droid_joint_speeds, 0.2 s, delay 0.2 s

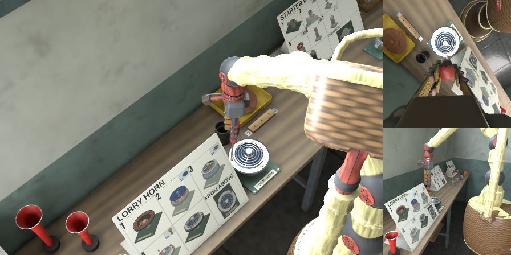R joints -17 5 24 100 2 49 120, 521 162 254, 0 2 -100, -97 24 1, 30. Torso joints 260. Base. Camera -312 505 1552, 56 -14 -82, -34 -94 -7

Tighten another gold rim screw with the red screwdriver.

[0.00, 0.00, 0.02, -0.01, 0.00, 0.00, -1.99, 1.00, 0.000, 0.000, 0.000, 0.00]
